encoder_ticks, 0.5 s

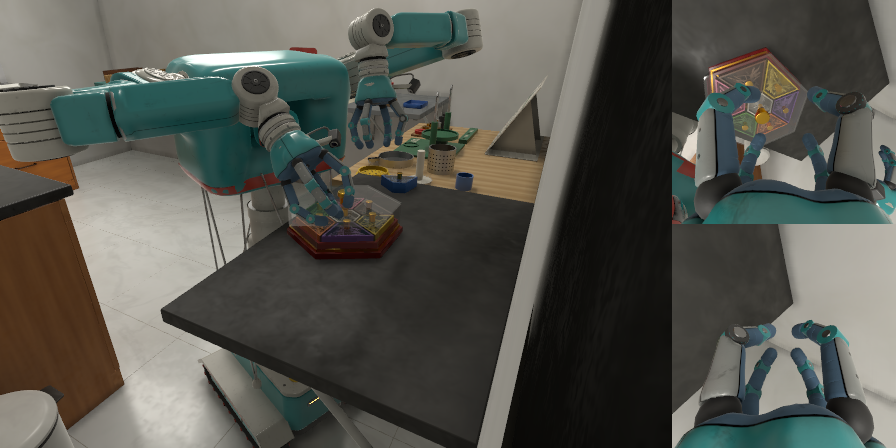R joints 78 66 -61 122 -131 73 -60, 553 -205 191, 76 11 -65, 52 -69 50, 28, tips 0 -21 124, 21 0 123, 0 20 123, -21 0 123. L joints 106 44 -69 118 -85 86 119, 388 50 211, 27 -11 -96, 90 38 22, 69, tips 0 41 123, 41 0 123, 0 -41 123, -42 0 123. Torso joints 360. Base. Camera 963 -539 431, -69 57 -45, 64 77 0
2936,2794,1349,3433,561,2883,1366,28,0,-21,124,21,0,123,0,20,123,-21,0,123,3255,2554,1258,3388,1076,3025,3401,69,0,41,123,41,0,123,0,-41,123,-42,0,123,360,0,0,2048

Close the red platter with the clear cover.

2935,2794,1348,3433,560,2883,1366,28,0,-21,124,21,0,123,0,20,123,-21,0,123,3162,2786,1217,3586,720,2918,3411,70,0,41,123,42,0,123,0,-42,124,-42,0,123,361,0,0,2048
